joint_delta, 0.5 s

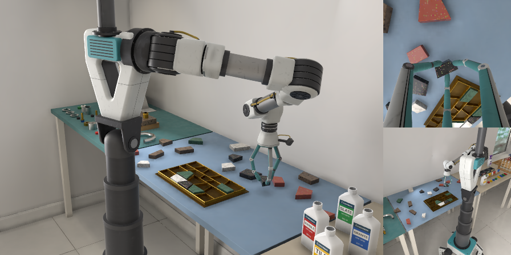R joints 76 64 -112 115 67 -63 -102, 456 -328 54, 0 0 -100, -94 34 0, 33, tips 0 -22 199, 20 11 199, -21 12 199. Torso joints 490. Base. Camera -891 -990 752, 75 58 -31, 61 -79 0

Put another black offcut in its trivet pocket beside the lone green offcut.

R498429467635413451492486t500511497i485493495m517488493 B500500500
